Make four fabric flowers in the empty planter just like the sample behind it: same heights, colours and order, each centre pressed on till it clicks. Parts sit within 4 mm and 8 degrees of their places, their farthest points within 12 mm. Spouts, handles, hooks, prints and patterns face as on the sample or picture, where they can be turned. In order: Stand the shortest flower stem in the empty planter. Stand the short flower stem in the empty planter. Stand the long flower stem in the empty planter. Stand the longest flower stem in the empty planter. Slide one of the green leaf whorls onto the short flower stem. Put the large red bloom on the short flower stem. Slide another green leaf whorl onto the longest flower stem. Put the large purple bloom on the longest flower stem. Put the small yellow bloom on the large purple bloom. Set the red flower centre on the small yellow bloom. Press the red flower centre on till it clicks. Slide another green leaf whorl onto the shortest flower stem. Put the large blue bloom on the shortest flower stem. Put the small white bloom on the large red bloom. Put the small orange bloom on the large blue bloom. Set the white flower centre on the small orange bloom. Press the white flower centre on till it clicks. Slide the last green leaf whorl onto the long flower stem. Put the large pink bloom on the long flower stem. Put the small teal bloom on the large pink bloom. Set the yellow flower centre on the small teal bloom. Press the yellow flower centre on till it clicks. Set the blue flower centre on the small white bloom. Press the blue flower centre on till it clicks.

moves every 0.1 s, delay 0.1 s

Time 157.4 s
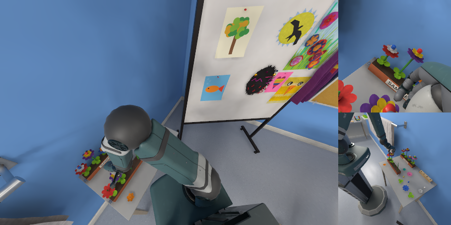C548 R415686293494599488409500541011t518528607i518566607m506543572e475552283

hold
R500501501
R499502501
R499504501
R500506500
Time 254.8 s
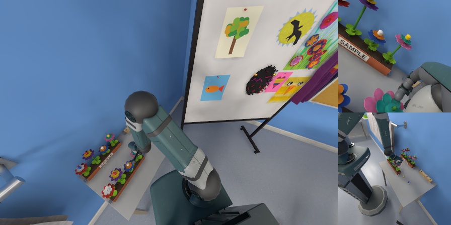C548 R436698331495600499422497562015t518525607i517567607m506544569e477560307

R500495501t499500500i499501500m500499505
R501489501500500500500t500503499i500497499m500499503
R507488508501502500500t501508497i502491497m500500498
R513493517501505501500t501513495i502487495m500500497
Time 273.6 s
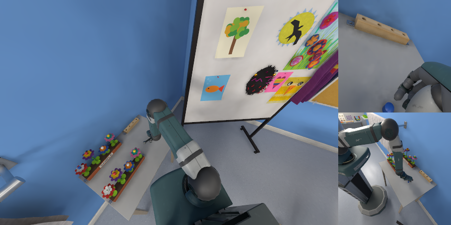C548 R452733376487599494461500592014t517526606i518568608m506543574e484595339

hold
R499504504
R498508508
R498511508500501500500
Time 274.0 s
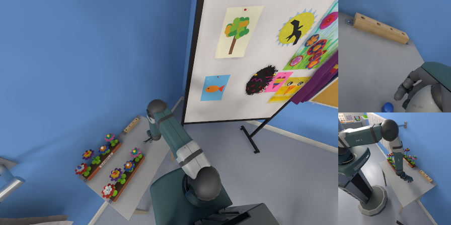C548 R452734378487599495461500592014t517526606i518568608m506543574e484596339

R498511506
R499510503
R500508502
R500507501
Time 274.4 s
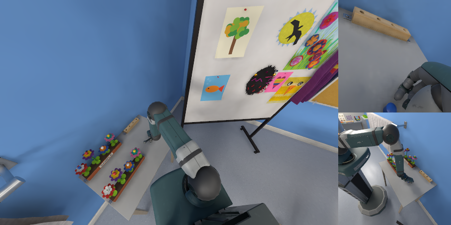C548 R451739380487599495462500593014t517526606i518568608m506543574e483601340

R500505500
R500502500
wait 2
Rt500505500i500495499
hold
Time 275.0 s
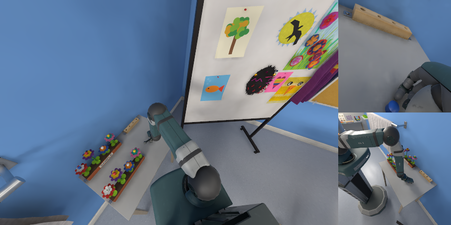C548 R451740380487599495462500593014t517526606i518568608m506543574e483603341

Ri500495500
Ri500495500
Rt500501500i500495500
Rt500498500i500499500
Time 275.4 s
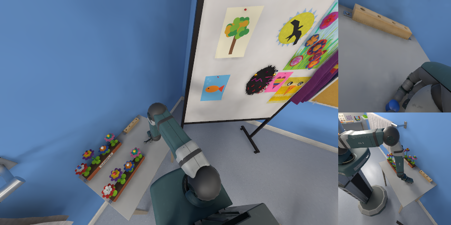C548 R451740380487599495462500593007t517531606i518562608m506543574e483603341

Rt500500499i500499499m500500499
Rt500503498i500497498m500500497
Rt501504498i501496497
Rm500500497
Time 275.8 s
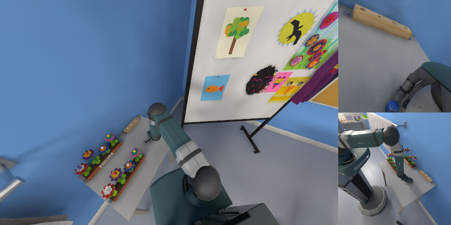C548 R451740380487599495462500593006t517531606i518561608m506543573e483603341

R500496500t501504499i501494498m500500497
R500490500t500504499m500500497
R499477498m500500497
R497463494500499500500m500500497
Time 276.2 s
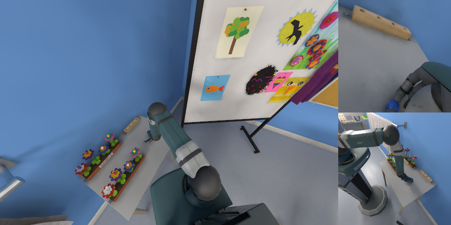C548 R451739380487599495462500593004t518532606i518560608m506543569e484601340

R494453488500497500500
R490450480500496500500m500500497
R487451473500494500500
R484454468500493500500
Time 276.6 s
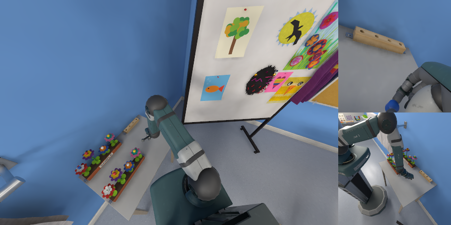C548 R449721375487599495459499591004t518532606i518560608m506543566e484585335

R482458464499492500500m500501498
R480462460499491500500
R478465457499490500500
R477467455499489500500
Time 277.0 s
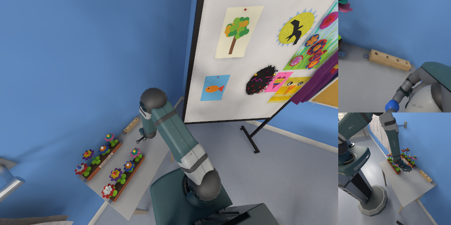C548 R443704361488599494449499586005t518532606i518560608m506544563e483568323

R477470453499489500500
R476473452500488500500
R476477450500487500500
R475479449499487500500
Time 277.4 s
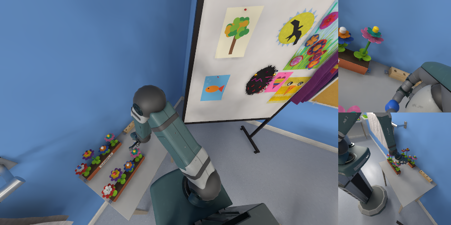C548 R434691343489599492437499577005t518532606i518560608m506544563e483556309

R475481448499487500500
R475484447499486500500
R475487446500486500500
R475490444499486500500
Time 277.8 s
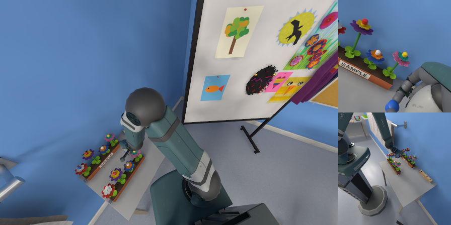C548 R425683323491599490423500564005t518532606i518560608m506544563e483550296

R476494444499486500500
R476498443500486500500
R476503444500486500500
R476510444499486500500
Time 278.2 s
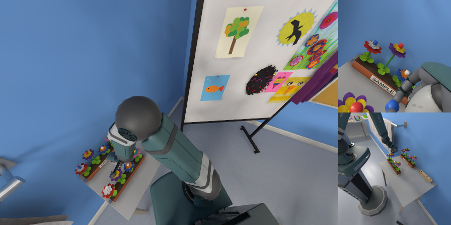C548 R416680301494599488412500547005t518532606i518560608m506544563e480548286

R478519448499488501500
R482529454499489501500
R488532467500492500500
R493528481
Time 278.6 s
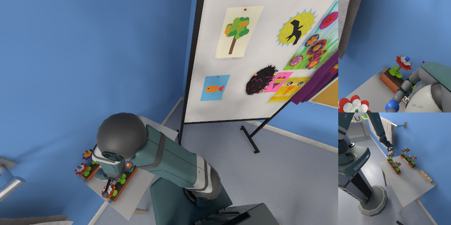C548 R407687281496599487405500531005t518532606i518560608m506544563e471554278

R498519492
R500509498500500501500
hold
hold
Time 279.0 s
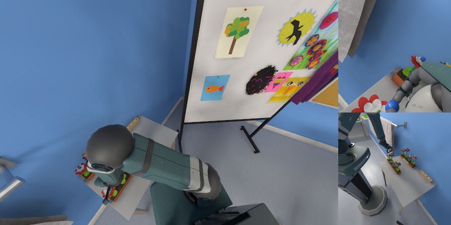C548 R406696276497599487404500527005t518532606i518560608m506544563e465561276

hold
R499503497500500501500
R499506495500499502500
R499508495500499503500
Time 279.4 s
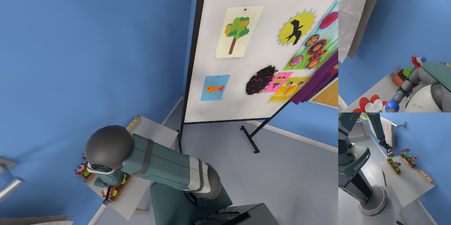C548 R405697275495599487404499527005t518532606i518560608m506544563e464561276

R499508496500499503500
R500507498
R500505499
R500504500
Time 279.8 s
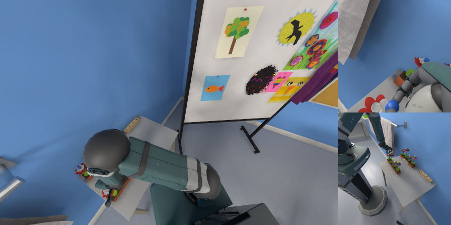C548 R405699274493599487404496526005t518532606i518560608m506544563e462564275

R500504500
R500504500
R500504500
hold
